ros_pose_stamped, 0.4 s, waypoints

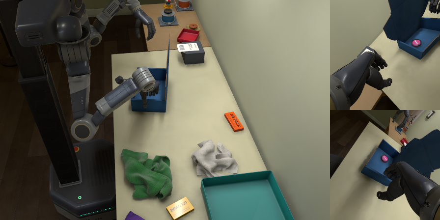R 336 -211 115, 1 0 -100, 36 93 0, 60, tips 15 10 124, 21 84 125, 4 84 125, -12 85 122, -26 84 111. L 426 245 151, -13 -16 -98, -78 62 0, 40, tips 15 -20 124, 21 -74 125, 4 -75 125, -12 -75 122, -28 -77 109. Base. Camera 140 -1222 1034, 19 70 -69, 96 -26 0
right_pose: {position: {x: 0.3359, y: -0.2114, z: 0.1147}, orientation: {x: 0.185, y: 0.983, z: 0.002, w: 0.003}}
right_gripper: {position: 0.0597}
right_thumb: {thumb_x: 0.0150, thumb_y: 0.0096, thumb_z: 0.1244}
right_index: {index_x: 0.0209, index_y: 0.0843, index_z: 0.1253}
right_middle: {middle_x: 0.0042, middle_y: 0.0844, middle_z: 0.1252}
right_ring: {ring_x: -0.0123, ring_y: 0.0848, ring_z: 0.1221}
right_little: {little_x: -0.0264, little_y: 0.0835, little_z: 0.1107}
left_pose: {position: {x: 0.4263, y: 0.2448, z: 0.1510}, orientation: {x: 0.433, y: -0.895, z: 0.046, w: 0.095}}
left_gripper: {position: 0.0398}
left_thumb: {thumb_x: 0.0155, thumb_y: -0.0195, thumb_z: 0.1241}
left_index: {index_x: 0.0209, index_y: -0.0740, index_z: 0.1254}
left_middle: {middle_x: 0.0044, middle_y: -0.0747, middle_z: 0.1252}
left_ring: {ring_x: -0.0124, ring_y: -0.0745, ring_z: 0.1216}
left_little: {little_x: -0.0275, little_y: -0.0766, little_z: 0.1090}
base: {forward: 0.0000, left: 0.0000, turn_left: 0.000}

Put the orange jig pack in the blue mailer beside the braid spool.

right_pose: {position: {x: 0.3145, y: -0.3069, z: 0.1121}, orientation: {x: 0.212, y: 0.977, z: 0.001, w: 0.001}}
right_gripper: {position: 0.0599}
right_thumb: {thumb_x: 0.0151, thumb_y: 0.0093, thumb_z: 0.1248}
right_index: {index_x: 0.0211, index_y: 0.0843, index_z: 0.1253}
right_middle: {middle_x: 0.0042, middle_y: 0.0841, middle_z: 0.1252}
right_ring: {ring_x: -0.0124, ring_y: 0.0853, ring_z: 0.1221}
right_little: {little_x: -0.0271, little_y: 0.0872, little_z: 0.1093}
left_pose: {position: {x: 0.4262, y: 0.2448, z: 0.1511}, orientation: {x: 0.433, y: -0.895, z: 0.046, w: 0.094}}
left_gripper: {position: 0.0397}
left_thumb: {thumb_x: 0.0154, thumb_y: -0.0196, thumb_z: 0.1241}
left_index: {index_x: 0.0208, index_y: -0.0738, index_z: 0.1253}
left_middle: {middle_x: 0.0039, middle_y: -0.0743, middle_z: 0.1251}
left_ring: {ring_x: -0.0123, ring_y: -0.0741, ring_z: 0.1218}
base: {forward: 0.0000, left: 0.0002, turn_left: 0.000}
